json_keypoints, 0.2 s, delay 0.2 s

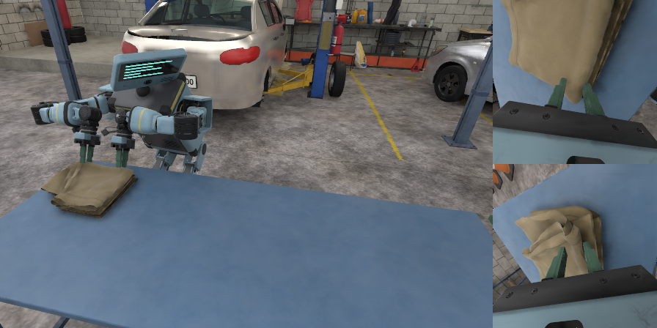R 488 -107 902, 48 6 -87, -87 -10 -49, 32. L 466 65 903, 49 6 -87, -87 -10 -49, 32. Base. Camera 1369 927 1588, -82 -26 -51, -31 95 2
{"right": {"points": [430.0, -113.4, 1007.1, 510.5, -104.0, 914.8, 465.2, -109.1, 889.5]}, "left": {"points": [407.7, 58.0, 1007.6, 443.4, 62.8, 890.1, 488.7, 68.0, 915.8]}, "base": [0.0, 0.0, 0.000]}

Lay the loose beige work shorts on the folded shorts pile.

{"right": {"points": [425.9, -112.7, 1057.0, 495.9, -104.9, 956.0, 445.1, -110.8, 935.4]}, "left": {"points": [404.0, 58.2, 1057.6, 423.4, 60.5, 936.0, 474.3, 66.5, 956.8]}, "base": [0.0, 0.1, 0.000]}
